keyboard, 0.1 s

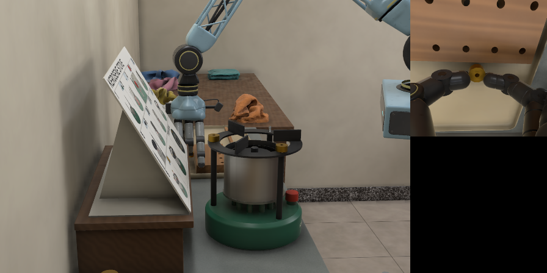R -50 524 1587, 0 100 -5, 8 -5 -100, 17, tips 0 -24 158, 30 106 171, 0 17 160, -30 106 171. Base. Camera 1369, 0 29 96, 100 0 0

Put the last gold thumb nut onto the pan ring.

> d1 r27 s1 x15 ring 0 3 -2
